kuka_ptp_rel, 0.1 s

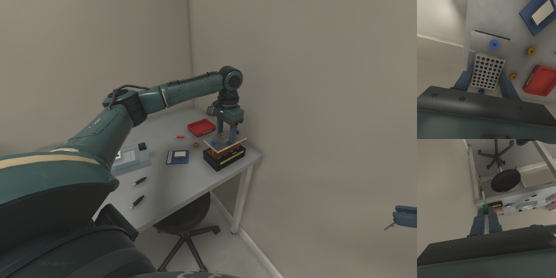R joints 112 70 -106 124 118 -49 -25, 409 -146 190, 21 67 -71, -95 32 2, 10. L joints 85 46 -77 84 86 -99 18, 529 279 114, 1 -1 -100, 32 95 0, 55. Torso joints 316. Base. Head 36 37. Camera 100 51 458, 65 47 -60, 58 -81 0

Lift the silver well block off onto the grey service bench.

R: GRIP(0.4)
L: PTP_REL {A1 0.32, A2 1.87, A3 0.73, A4 2.75, A5 0.79, A6 -1.06, A7 0.96}
L: GRIP(44.2)
